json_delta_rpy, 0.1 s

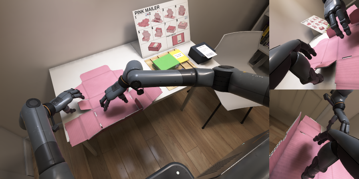R 554 128 841, 0 3 -100, 15 99 3, 96, tips 17 -11 123, 29 104 124, 6 105 125, -13 40 66. L 652 298 841, 22 -37 -90, -46 77 -43, 59, tips 17 -9 124, 27 -85 125, 6 -85 125, -16 -85 121. Base. Camera 167 225 1501, 52 -28 -81, -48 -88 0

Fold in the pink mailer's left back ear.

{"right": {"position": {"x": 0.2, "y": 0.1, "z": -12.7}}, "left": {"position": {"x": 0.4, "y": 0.4, "z": -0.8}, "rotation": {"roll": 0.1, "pitch": -0.2, "yaw": 0.0}}}
